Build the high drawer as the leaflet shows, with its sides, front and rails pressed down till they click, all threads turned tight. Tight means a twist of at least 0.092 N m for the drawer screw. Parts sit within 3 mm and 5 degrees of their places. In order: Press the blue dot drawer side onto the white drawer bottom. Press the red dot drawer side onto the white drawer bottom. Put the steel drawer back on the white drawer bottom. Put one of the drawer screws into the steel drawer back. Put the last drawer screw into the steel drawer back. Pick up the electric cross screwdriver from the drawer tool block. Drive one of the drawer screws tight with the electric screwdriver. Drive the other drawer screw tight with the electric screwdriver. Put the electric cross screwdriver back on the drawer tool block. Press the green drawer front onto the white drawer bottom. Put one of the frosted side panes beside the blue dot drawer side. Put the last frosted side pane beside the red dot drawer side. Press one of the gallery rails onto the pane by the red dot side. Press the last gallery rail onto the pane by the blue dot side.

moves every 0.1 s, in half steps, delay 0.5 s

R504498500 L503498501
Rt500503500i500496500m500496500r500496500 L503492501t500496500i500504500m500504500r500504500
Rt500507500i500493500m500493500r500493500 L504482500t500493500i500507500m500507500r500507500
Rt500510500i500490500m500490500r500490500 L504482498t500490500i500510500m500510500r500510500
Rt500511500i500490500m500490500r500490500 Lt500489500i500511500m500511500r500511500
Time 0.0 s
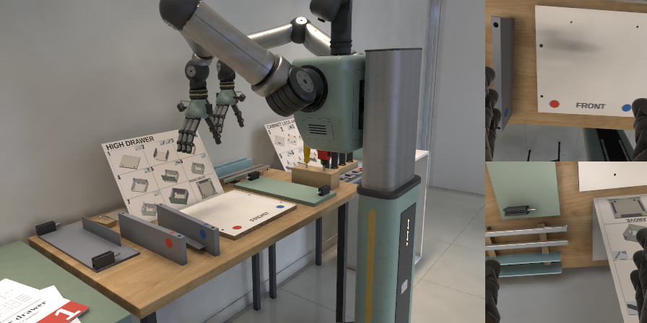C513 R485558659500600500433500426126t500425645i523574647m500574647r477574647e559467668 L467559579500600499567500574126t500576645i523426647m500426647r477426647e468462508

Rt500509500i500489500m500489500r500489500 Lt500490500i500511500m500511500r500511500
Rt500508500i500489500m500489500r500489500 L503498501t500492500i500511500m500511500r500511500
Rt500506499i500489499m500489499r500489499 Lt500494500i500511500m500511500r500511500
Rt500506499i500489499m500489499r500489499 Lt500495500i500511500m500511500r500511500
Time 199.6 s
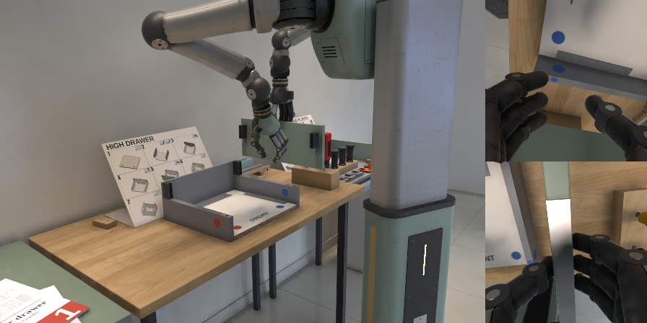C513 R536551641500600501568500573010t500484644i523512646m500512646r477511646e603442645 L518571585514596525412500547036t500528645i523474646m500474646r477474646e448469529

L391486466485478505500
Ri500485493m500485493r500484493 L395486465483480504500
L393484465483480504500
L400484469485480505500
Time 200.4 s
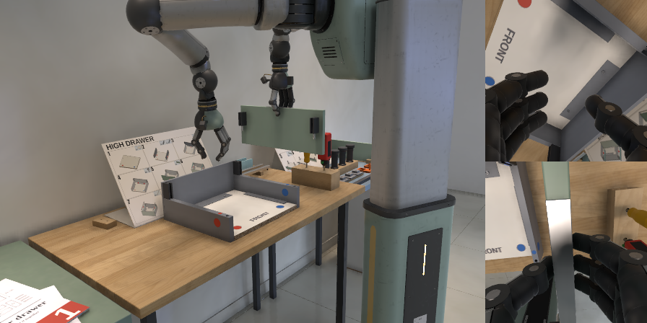C513 R536543641500600500568500573010t500484644i523512646m500512646r477511646e604438645 L469565570502600505402501518036t500528645i523474646m500474646r477474646e450464500

hold
hold
B497503504
B488511517
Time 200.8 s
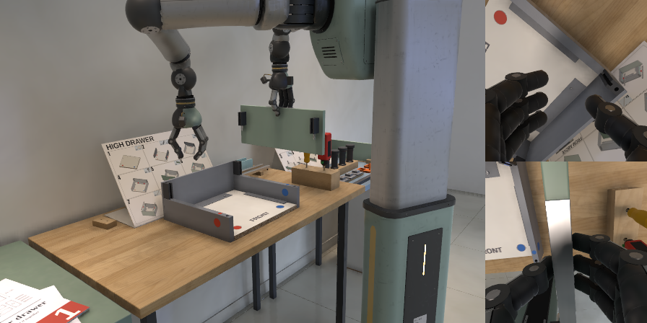C513 R536543641500600500568500573010t500484644i523512646m500512646r477511646e604438645 L458564567500600500401500510036t500528645i523474646m500474646r477474646e451464499

B476521534
B467529547
B463533552
B464532550
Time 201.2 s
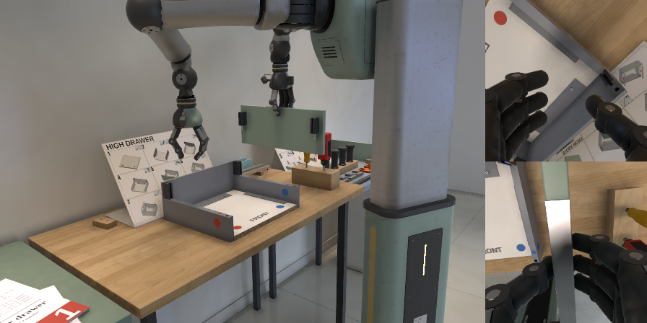C513 R536543641500600500568500573010t500484644i523512646m500512646r477511646e603438644 L458564567500600500401500511036t500528645i523474646m500474646r477474646e451464498

L501498501 B471525540
B483514524
hold
hold
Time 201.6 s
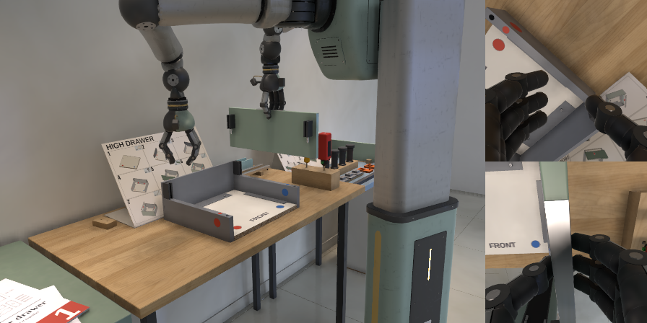C513 R520543621500600500560500580010t500484644i523512646m500512646r477511646e584438628 L451564538499600499400499500036t500528645i523474646m500474646r477474646e451464463

hold
hold
L497500480502498499500
hold
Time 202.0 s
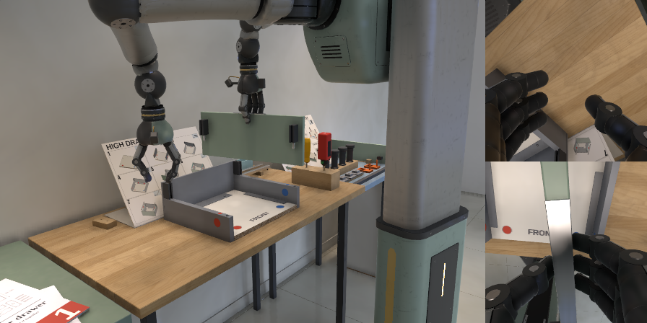C513 R507542595500600501551499586010t500484644i523512646m500512646r477511646e574439616 L446564506500600501401500489036t500528645i523474646m500474646r477474646e453464443

hold
hold
hold
hold
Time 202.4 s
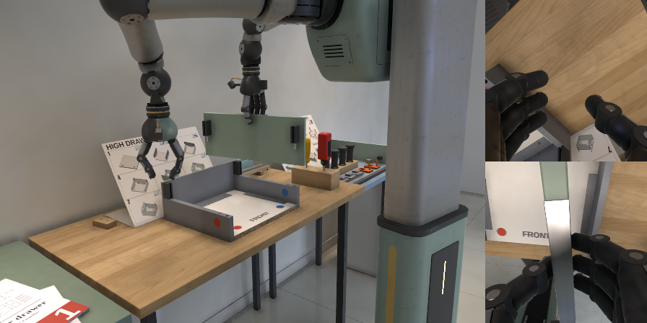C513 R508543601500600500552500586010t500484644i523512646m500512646r477511646e573438616 L447564512500600499401499490036t500528645i523474646m500474646r477474646e454464443

R509504476500528500500
R517512450500556500500
R521518442501564502500
R522518449501566502500
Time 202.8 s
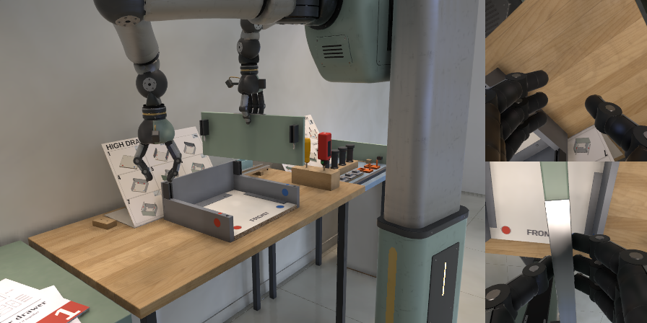C513 R507543598500600501552499586010t500484644i523512646m500512646r477511646e574438616 L447564509500600500401500489036t500528645i523474646m500474646r477474646e453464443

R522518453500566500500
R522520453500566500500
R522520453500566500500e484512489 L503498500
R521518452500566500500e482508486
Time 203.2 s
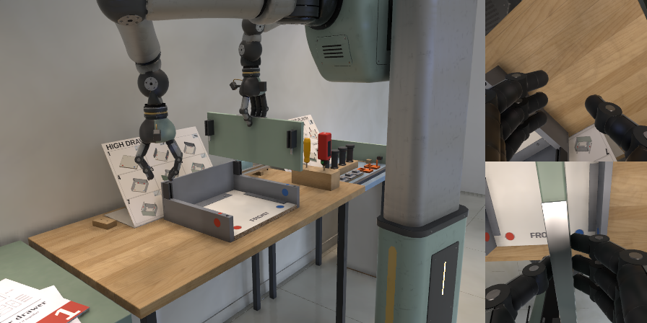C513 R510546593500600500573500569010t500484645i523512646m500512646r477511646e573443617 L447564510500600500401500489036t500528645i523474646m500474646r477474646e454464442

R520516450500566500500e484522489
R522518449500564500500e482518486
R521520452498564501500e482508483
R521518454498566501500e482518483
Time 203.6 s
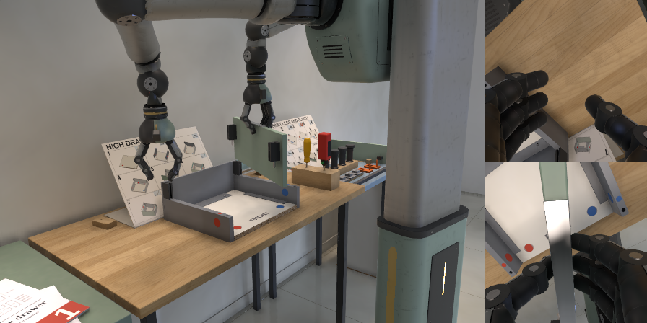C513 R514551582500600501597499526010t500484645i523512646m500512646r477511646e570449617 L447564510500600500401500489036t500528645i523474646m500474646r477474646e454464443

R520518457500562500500t500524489r500483492e484530489
R517514460500554500500
R514508472500538500500
R509502486500520500500
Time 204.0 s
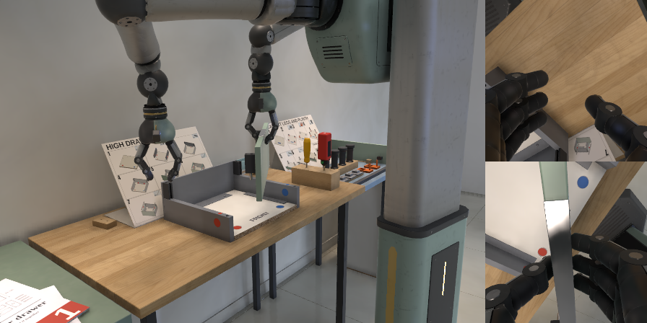C513 R517556572501600501597499477010t500484645i523512646m500512646r477511646e567452614 L447564509500600500401500489036t500528645i523474646m500474646r477474646e454464442

R505496494
hold
hold
hold
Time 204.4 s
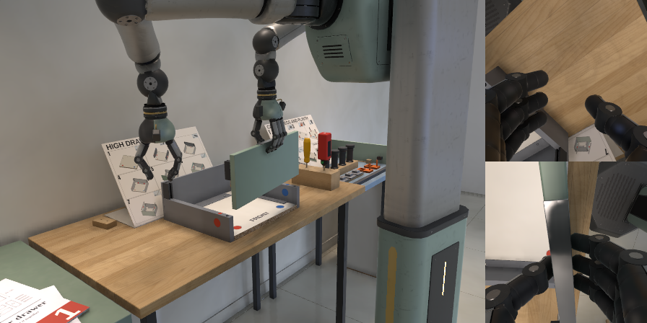C513 R521561563501600500579499438011t500483645i523512646m500511646r477511646e564459612 L447564510500600500401500489036t500528645i523474646m500474646r477474646e454464443

R505522494502498503500
R507552490505498506500
R506560491504498505500
R503556498
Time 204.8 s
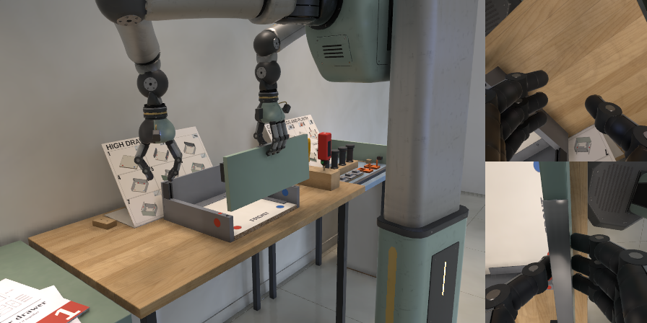C513 R521562561501600500575499434011t500483645i523511646m500511646r477510646e564459612 L447564510500600500401500489036t500528645i523474646m500474646r477474646e454464443

R501550502
R500542503t500525487m500487494
R501524502
R503508500
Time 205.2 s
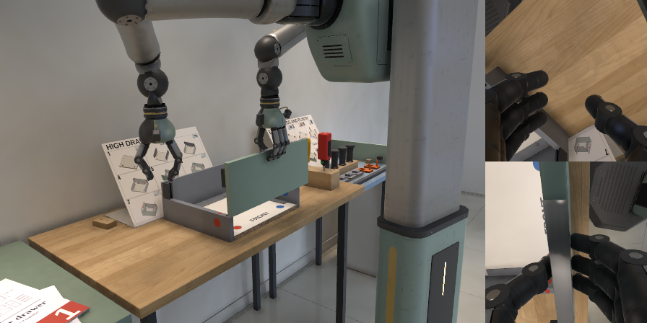C513 R522570560499600502576502435011t500483645i523511646m500511646r477510646e562465610 L447564510500600500401500489036t500528645i523474646m500474646r477474646e454464443

hold
hold
hold
hold
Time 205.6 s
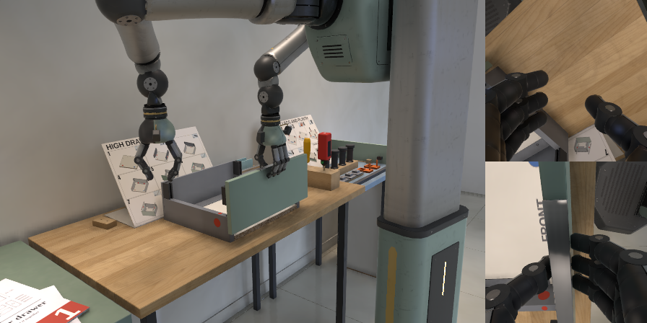C513 R521581561499600502576502435011t500483645i523511646m500511646r477510646e562472609 L447564510500600500401500489036t500528645i523474646m500474646r477474646e454464443

hold
R502494499
hold
R503494498
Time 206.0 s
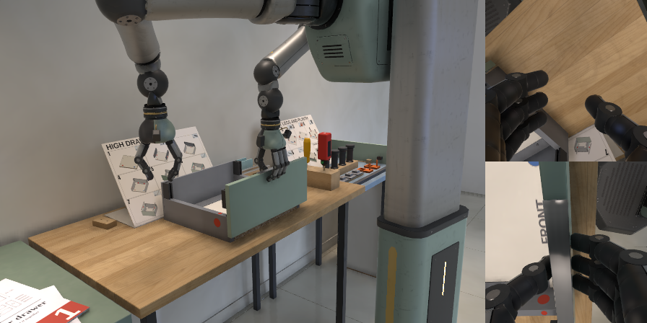C513 R521582561499600502576503435011t500483645i523511646m500511646r477510646e562472609 L447564510500600500401500489036t500528645i523474646m500474646r477474646e454464443

hold
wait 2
R502498499501500502500
R500502500
R500504500
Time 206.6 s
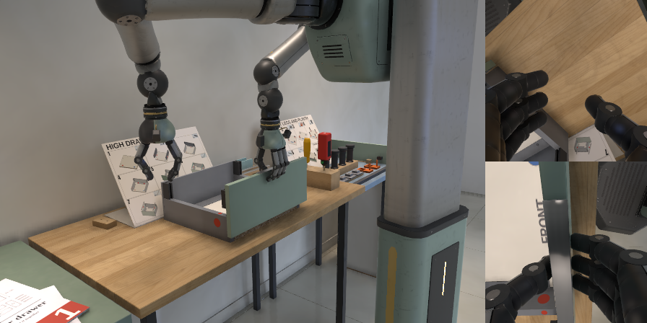C513 R521582560499600502576503435011t500483645i523511646m500511646r477510646e562472608 L447564510500600500401500489036t500528645i523474646m500474646r477474646e454464443

R501504502
R503504500
R504504499
R504504499
R503504500
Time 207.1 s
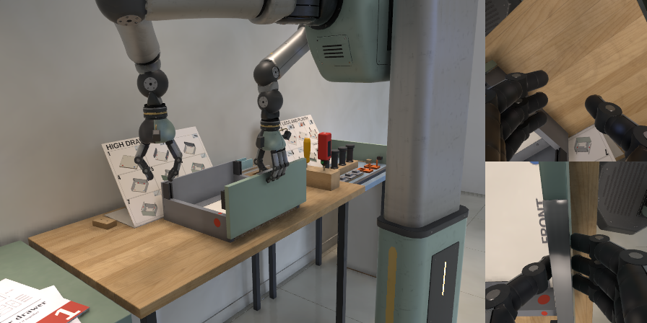C513 R520583560498600503576503435011t500483645i523511646m500511646r477510646e562473608 L447564510500600500401500489036t500528645i523474646m500474646r477474646e454464443

R502504499
R503504498
R504504499
R503504500
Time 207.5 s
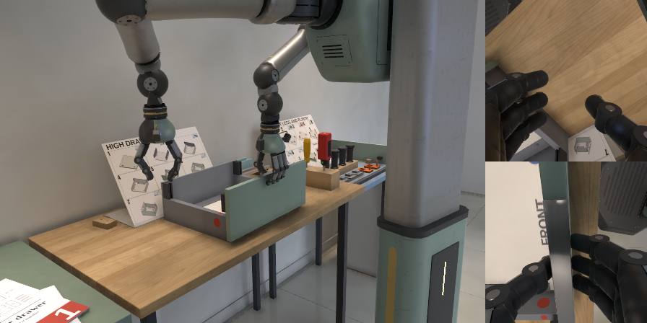C513 R520585561498600503576503435011t500483645i523511646m500511646r477510646e562475608 L447564510500600500401500489036t500528645i523474646m500474646r477474646e454464443

hold
R504494499
R503494498
Ri500487494
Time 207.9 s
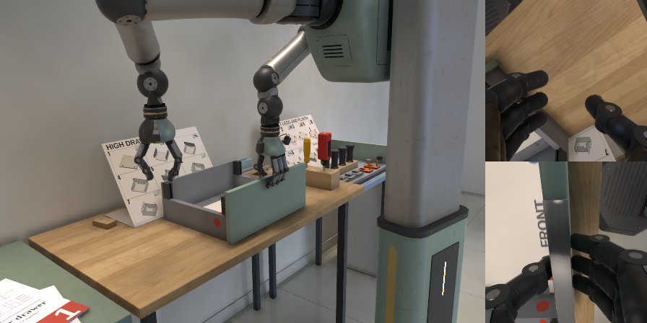C513 R520587561498600503576504435011t500483645i523511646m500511646r477510646e562476607 L447564510500600500401500489036t500528645i523474646m500474646r477474646e454464443

hold
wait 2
R503496498
R502498496
R502504496
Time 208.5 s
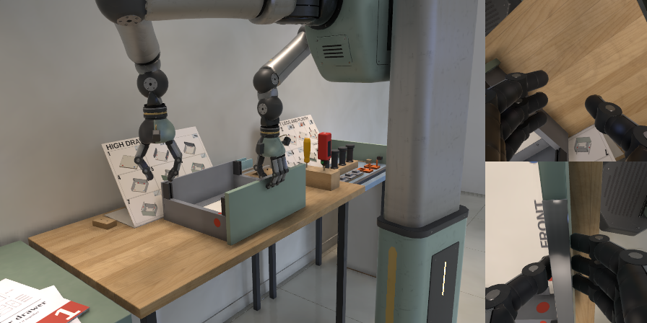C513 R520588561498600503576503435011t500483645i523511646m500511646r477510646e562476607 L447564510500600500401500489036t500528645i523474646m500474646r477474646e454464443

R504508495
R504510495
R502514496
R502518496
R504520495t500527486i500488495m500488495r500488495
R504524495
R502494499
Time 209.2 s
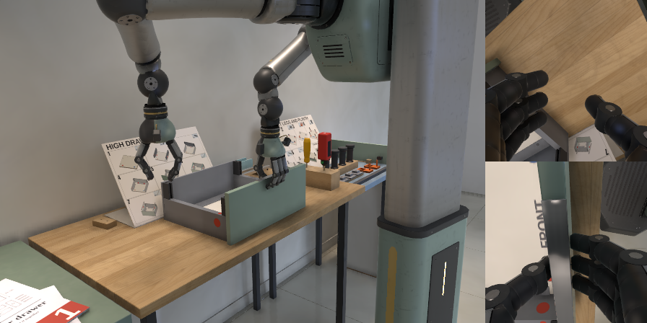C513 R520588561498600503576504435010t500483645i523511645m500511645r477510645e561477607 L447564510500600500401500489036t500528645i523474646m500474646r477474646e454463443

hold
R502498496500500500500
hold
hold
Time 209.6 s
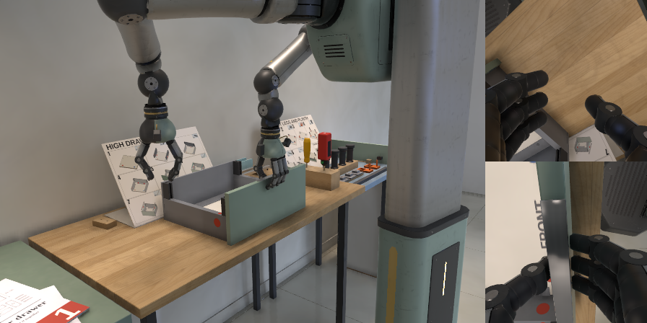C513 R520589561497600503576504435010t500483644i523511645m500510645r477510645e562477607 L447564510500600500401500489036t500528645i523474646m500474646r477474646e453463443

hold
R503494498
hold
hold
